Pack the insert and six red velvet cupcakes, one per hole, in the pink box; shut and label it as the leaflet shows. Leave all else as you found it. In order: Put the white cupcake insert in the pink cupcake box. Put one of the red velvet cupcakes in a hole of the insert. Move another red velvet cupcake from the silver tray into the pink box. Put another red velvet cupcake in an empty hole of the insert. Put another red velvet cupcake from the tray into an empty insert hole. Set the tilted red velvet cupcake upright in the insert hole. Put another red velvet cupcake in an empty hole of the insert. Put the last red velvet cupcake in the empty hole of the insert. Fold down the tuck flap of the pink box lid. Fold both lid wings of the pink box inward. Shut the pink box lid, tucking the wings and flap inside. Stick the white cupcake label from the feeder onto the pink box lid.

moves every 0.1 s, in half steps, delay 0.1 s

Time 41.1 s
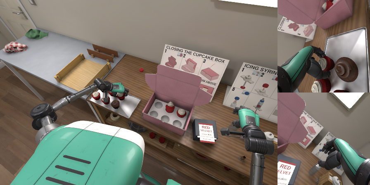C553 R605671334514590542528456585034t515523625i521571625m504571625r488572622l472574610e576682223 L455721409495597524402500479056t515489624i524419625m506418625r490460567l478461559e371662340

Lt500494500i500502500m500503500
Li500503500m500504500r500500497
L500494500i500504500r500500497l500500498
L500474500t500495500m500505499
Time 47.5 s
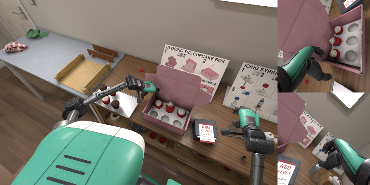C553 R605671334513590542528456585034t515523625i521571625m504571625r488572622l472574610e576682223 L504699390496598519403501475076t515499624i523408625m506408625r490459566l479461560e403670354

L399496542491494498500
L399494542491494498500
L399494542491494498500
L399496542491494498500
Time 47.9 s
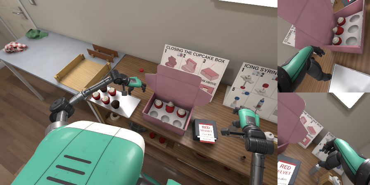C553 R605671334513590542528456585034t515523625i521571625m504571625r488572622l472574610e576682223 L483698399497599513404501471076t515499624i523408625m506408625r490459566l479461560e388666350

L399496542493494497500
L401496541493496497500
L401496541491496498500
L401496543491494498500e467472481
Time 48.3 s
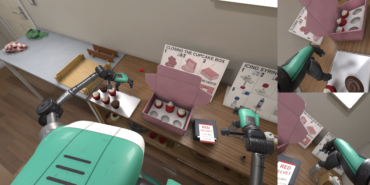C553 R605671334513590542528456585034t515523625i521571625m504571625r488572622l472574610e576682223 L463698408498600508406501467076t515499624i523408625m506408625r490459566l479461560e376661345

L403498541491494498500
L408506538493494497500
L429524529494496499500
L454538521
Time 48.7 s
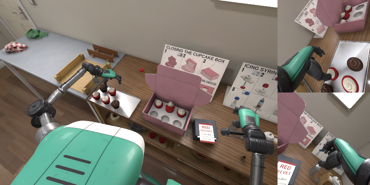C553 R605671334514590542528456585034t515523625i521571625m504571625r488572622l472574610e576682223 L445698415500600502407501464076t515499624i523408625m506408625r490459566l479461560e371656341

L478538511498498500500
L493528504
L500514500
hold
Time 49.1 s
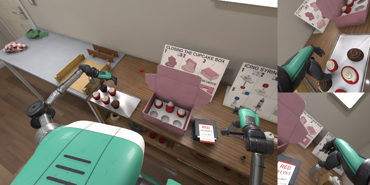C553 R605671334513590542528456585034t515523625i521571625m504571625r488572622l472574610e576682223 L436705419500600500408500462076t515499624i523408625m506408625r490459566l479461560e370658340

hold
hold
L500524500
L500548500
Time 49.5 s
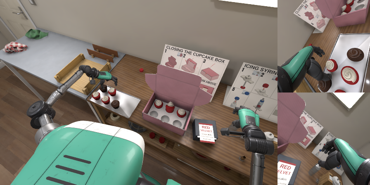C553 R605671334514590542528456585034t515523625i521571625m504571625r488572622l472574610e576682223 L436706419500600500408500462076t515499624i523408625m506408625r490459566l479461560e370658340

L500566498
L500562500t500495500i500505500m500503500
L500550500t500489500i500510500m500508500
L500530500t500486500i500514500m500512500
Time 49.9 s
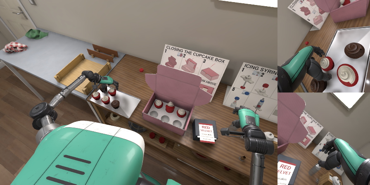C553 R605671334514590542528456585034t515523625i521571625m504571625r488572622l472574610e576682223 L436719419500600500408500462072t515497624i523410625m506409625r490459566l479461560e371662340

L500514500t500487500i500513500m500512500
Lt500499500i500500501m501500500
L500502498t501495500i500501500m500499500r500500499l500500499
Lt501494500r500500497l500500497
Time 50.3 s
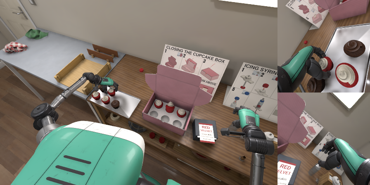C553 R605671334514590542528456585034t515523625i521571625m504571625r488572622l472574610e576682223 L436721419500600500408500462057t515490624i524418626m506417625r490459566l479461560e372663340

Lt501493500i500503500m500502500
Lt500494500i500504500m500503500r500500497
L500494500r500500497l501499498
L500472500i499505500m500503500l501499498
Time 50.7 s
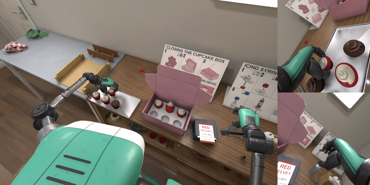C553 R605671334514590542528456585034t515523625i521571625m504571625r488572622l472574610e576682223 L436721419500600500408500462054t515487624i524418626m506417625r490460563l479461557e372663340

L502444500r500500497l500499498
L503416497r500499498l500499498
L507400494
L529404483
